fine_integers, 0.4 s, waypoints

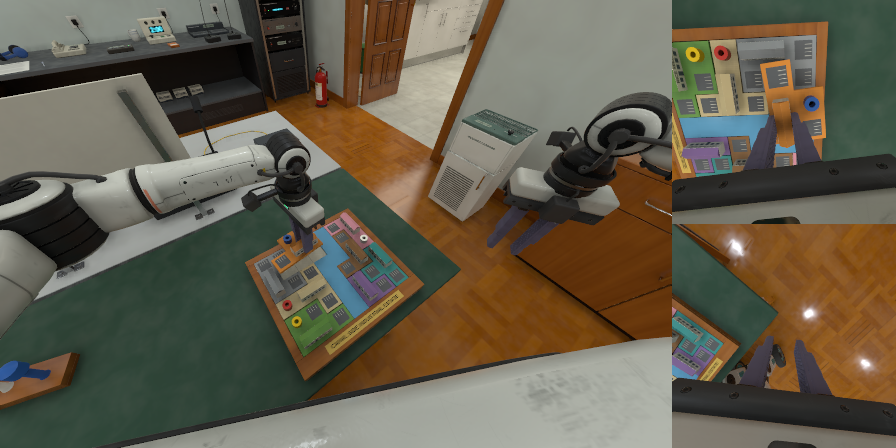R 349 -410 948, 0 0 -100, -54 -84 0, 34. L 482 13 864, 0 0 -100, 85 52 0, 23. Base. Camera 145 -13 1342, 62 -11 -77, -17 -99 0
34940,-41015,94760,30137,-8771,11,3428,48182,1282,86447,-15364,-27348,-42,2335,0,0,0

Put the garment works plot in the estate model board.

34963,-40961,94782,30140,-8771,14,3428,47686,758,83647,-16759,-26548,4,0,6,11,5
